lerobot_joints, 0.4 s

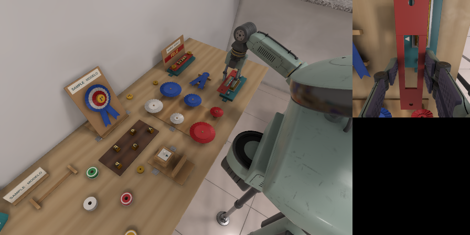R joints 115 105 -77 96 107 -101 -104, 441 -454 950, 0 1 -100, -100 3 0, 41. Torso joints 599. Base. Camera 293 351 1586, 30 -55 -78, -85 -52 4
{"j1.pos": 114.8, "j2.pos": 104.9, "j3.pos": -77.0, "j4.pos": 95.9, "j5.pos": 106.9, "j6.pos": -101.2, "j7.pos": -103.6, "grip.pos": 34, "t1.pos": 599.4, "forward.pos": 0.0, "left.pos": 0.0, "turn_left.pos": 0.0}

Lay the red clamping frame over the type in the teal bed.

{"j1.pos": 114.2, "j2.pos": 102.3, "j3.pos": -80.2, "j4.pos": 87.4, "j5.pos": 102.0, "j6.pos": -100.4, "j7.pos": -113.2, "grip.pos": 29, "t1.pos": 600.1, "forward.pos": 0.0, "left.pos": 0.0, "turn_left.pos": 0.0}
